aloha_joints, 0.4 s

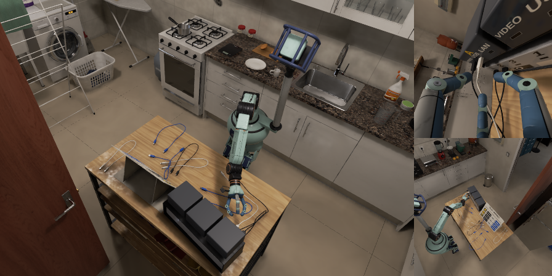R joints -25 50 79 149 31 22, 707 409 159, 72 63 -29, -25 -16 -96, 46, tips 0 -31 146, 27 15 146, -28 15 147. Torso joints 291. Base. Camera 1491 717 1574, -57 -40 -72, -62 78 6
[-0.428, 0.876, 1.383, 2.599, 0.540, 0.387, 0.32, 0.000, -0.031, 0.146, 0.027, 0.015, 0.146, -0.028, 0.015, 0.147, 0.291, 0.000, 0.000, 0.000]

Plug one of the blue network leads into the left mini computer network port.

[-0.469, 0.786, 1.369, 2.513, 0.204, 0.310, 0.32, 0.000, -0.031, 0.147, 0.027, 0.015, 0.146, -0.027, 0.015, 0.147, 0.291, 0.000, 0.000, -0.001]
